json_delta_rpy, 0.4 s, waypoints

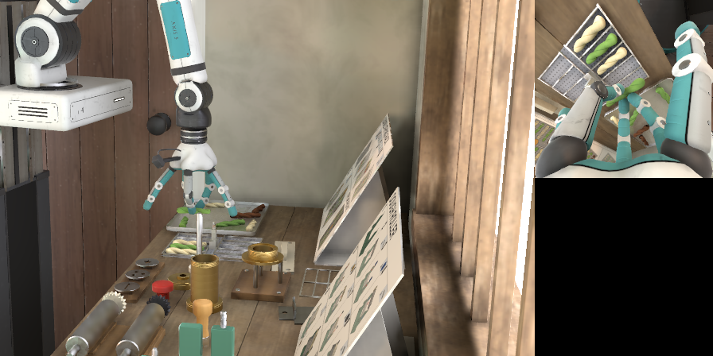R 407 21 904, 0 1 -100, -12 99 1, 11, tips 0 -12 147, 98 -32 141, 8 11 147, -8 12 146, -98 -32 140. Base. Camera 1112 -1692 1423, -29 93 -24, 95 30 2

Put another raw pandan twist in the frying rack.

{"arm": {"position": {"x": 2.7, "y": -9.2, "z": -0.8}, "rotation": {"roll": -0.4, "pitch": 0.0, "yaw": 0.2}, "grip": 0.00, "thumb": {"thumb_x": 0.0, "thumb_y": 5.2, "thumb_z": -2.8}, "index": {"index_x": -0.3, "index_y": 0.1, "index_z": 0.2}, "middle": {"middle_x": -1.5, "middle_y": -4.3, "middle_z": -2.0}, "ring": {"ring_x": 1.7, "ring_y": -3.7, "ring_z": -1.9}, "little": {"little_x": 0.3, "little_y": 0.0, "little_z": 0.2}}}
